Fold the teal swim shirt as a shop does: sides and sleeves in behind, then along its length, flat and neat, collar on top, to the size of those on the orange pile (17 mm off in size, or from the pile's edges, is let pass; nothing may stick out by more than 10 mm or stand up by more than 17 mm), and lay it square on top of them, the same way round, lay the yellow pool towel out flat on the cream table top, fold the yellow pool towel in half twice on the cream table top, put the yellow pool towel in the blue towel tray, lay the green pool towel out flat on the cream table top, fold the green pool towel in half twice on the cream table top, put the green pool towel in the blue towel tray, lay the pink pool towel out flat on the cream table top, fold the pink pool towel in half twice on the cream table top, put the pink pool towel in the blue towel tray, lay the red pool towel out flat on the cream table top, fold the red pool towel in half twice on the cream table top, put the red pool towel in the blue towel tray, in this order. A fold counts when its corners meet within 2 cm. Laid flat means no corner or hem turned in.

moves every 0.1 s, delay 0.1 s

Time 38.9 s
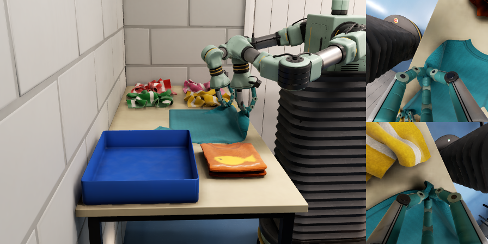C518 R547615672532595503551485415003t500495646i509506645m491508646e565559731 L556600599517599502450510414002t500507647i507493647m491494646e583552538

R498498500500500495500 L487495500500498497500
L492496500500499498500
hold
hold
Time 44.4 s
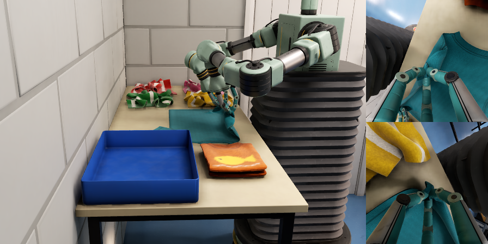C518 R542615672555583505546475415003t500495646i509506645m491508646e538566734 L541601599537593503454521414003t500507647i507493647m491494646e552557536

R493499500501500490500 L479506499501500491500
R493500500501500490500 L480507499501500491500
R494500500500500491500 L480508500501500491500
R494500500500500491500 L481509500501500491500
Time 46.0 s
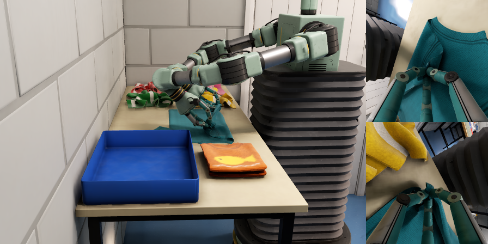C518 R535616672580559506534463414003t500495646i509506645m491508646e532562721 L519615598569572506466540415003t500507647i507493647m491494646e538554561

hold
R502499500500500499500
hold
hold
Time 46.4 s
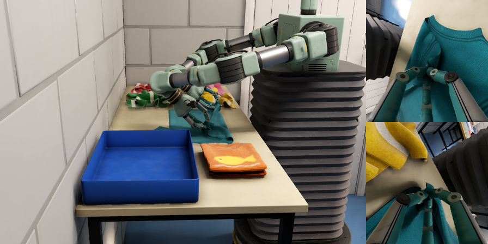C518 R535617672581558507534463414003t500495646i509506645m491508646e531562719 L518616598570571506466540415003t500507647i507493647m491494646e537554564

hold
hold
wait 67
R503498500500500501500 L506496501
R505498500500500502500 L511494501500500502500
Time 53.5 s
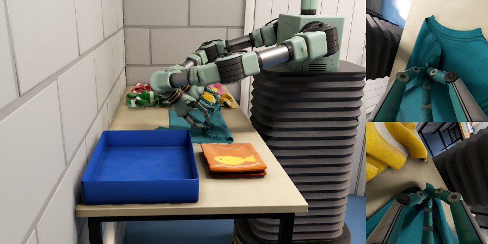C518 R535617672582557507534462414003t500495646i509506645m491508646e531562719 L518616598570571506466540415003t500507647i507493647m491494646e537554564

R507497500500500503500 L516491502500500503500
R508497499500500503500 L520489502500500504500
R509497499499500503500 L522487503500500504500
R509497498499500503500 L523487503500500504500
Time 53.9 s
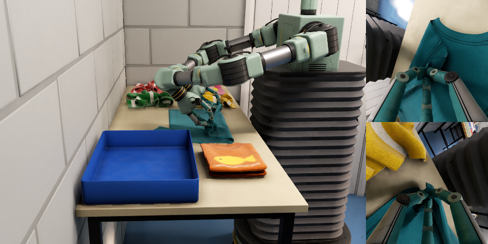C518 R536616672580560507535463414003t500495646i509506645m491508646e532562721 L522614599568573506465539415003t500507647i507493647m491494646e539554558

R509497498499500503500 L523488503
R509497498500500503500 L522488503499500502500
R509498499500500503500 L521489503499500502500
R508498499 L519490503
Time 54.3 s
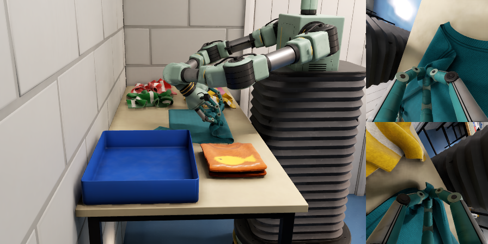C518 R539616671578562507536464414003t500495646i509506645m491508646e533564723 L529610600565576505464537415003t500507647i507493647m491494646e543555551

R506498499500500502500 L516493503500500501500
R505498499 L512494503
L508496502
L505498501
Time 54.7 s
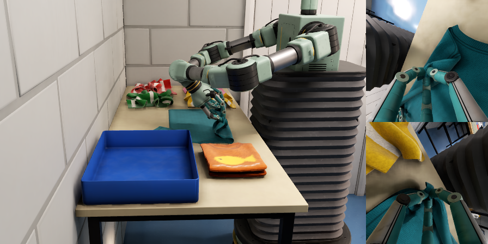C518 R540616671577564507537465414003t500495646i509506645m491508646e534564725 L533608600564577505463537415003t500507647i507493647m491494646e545556547

R501499500500500499500 L501501501500500498500
R500500500 L498503501501500497500
R498500500500500498500 L495506501501500495500
R497501500500500497500 L493507500501500494500
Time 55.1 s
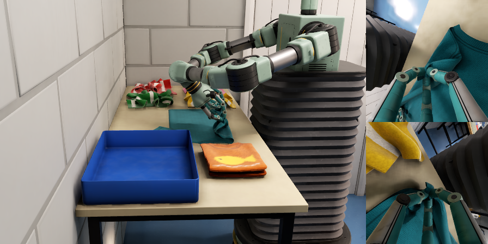C518 R540616671577563507537464414003t500495646i509506645m491508646e534565724 L533609601566575506464538415003t500507647i507493647m491494646e545557548

R497501500500500496500 L491509500500500493500
R496501500500500496500 L490510500500500493500
R496500500500500496500 L489511500500500493500
R496500500501500496500 L489511499501500494500
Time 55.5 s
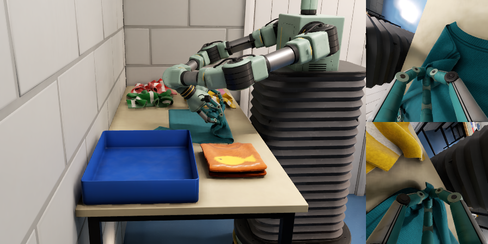C518 R539616671580560507535463414003t500495646i509506645m491508646e533564722 L530612601571570506467541415003t500507647i507493647m491494646e542557552

R496501500501500496500 L489510499501500494500
R497501500500500497500 L490508499
R498500500500500498500 L494504500500500497500
L497501500
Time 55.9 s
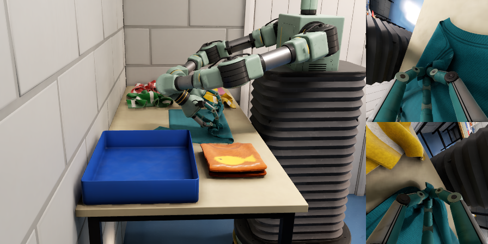C518 R537617671582557507533462414003t500495646i509506645m491508646e532563719 L527616600576565507470544415003t500507647i507493647m491494646e540557559

hold
hold
L502499500
hold
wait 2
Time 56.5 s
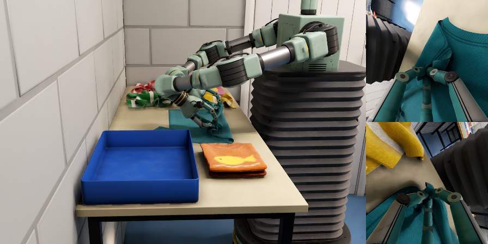C518 R537617671582556507533462414003t500495646i509506645m491508646e532563719 L526616600576564506470544415003t500507647i507493647m491494646e539556561

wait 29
R503499500 L503496500500500502500
R503498500500500501500 L506494500500500503500
R504498500500500502500 L508490500500500505500
R505497500500500504500 L511488499499500507500
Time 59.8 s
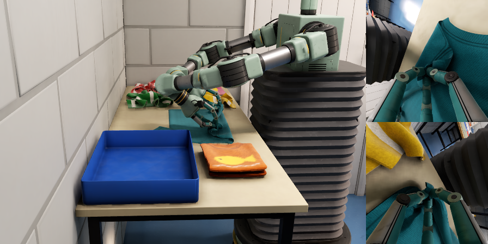C518 R537617671582556507533462414003t500495646i509506645m491508646e532563719 L527615600575566506469543415003t500507647i507493647m491494646e539556560

R506497501500500504500 L512486499499500509500e511502478
R506496501499500505500 L514484499499500510500
R507496501499500505500 L516483499499500510500
R507496500499500506500 L518483499499500511500
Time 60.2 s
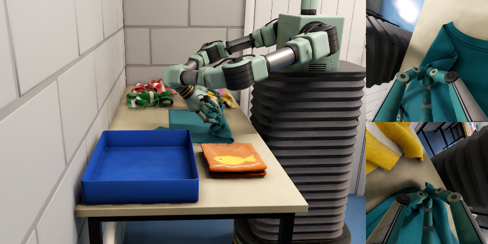C518 R538616671579560507535463414003t500495646i509506645m491508646e533564721 L530611600568573506465539415003t500507647i507493647m491494646e542557552

R507497501499500507500 L520483499499500511500
R507497501499500507500 L521483499499499511500
R507497501499500507500 L523483499499499511500
R507497500499500507500 L524484500499500511500
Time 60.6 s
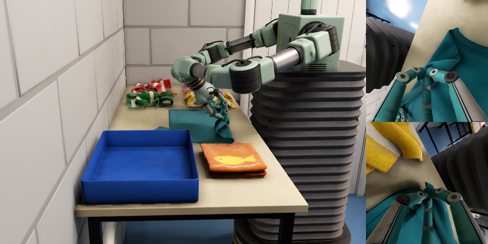C518 R540616671575566506538465414003t500495646i509506645m491508646e534564725 L536606599559581505461534414003t500507647i507493647m491494646e547557544

R508497500500500507500 L525485500499500511500
R507497500500500507500 L525486500499500510500
R507497501500500508500 L525487500499500509500
R506497501499500507500 L524488500499500509500
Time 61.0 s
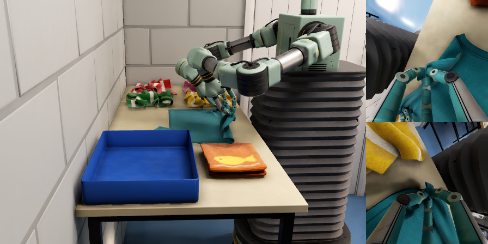C518 R542615671569572506541468414003t500495646i509506645m491508646e535565728 L543602599549587504457528414003t500507647i507493647m491494646e551557538

R506498501499500507500 L523489500499500508500
R506498501499500506500 L521491500500500507500
R505498500499500505500 L519492500500500506500
R504498500499500504500 L516494500500500505500
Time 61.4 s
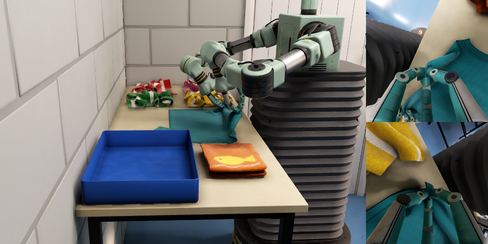C518 R543615671564577506543470415003t500495646i509506645m491508646e537566731 L549599599541591504455523414003t500507647i507493647m491494646e554558535

R503499500 L511496500
hold
L503498500
hold
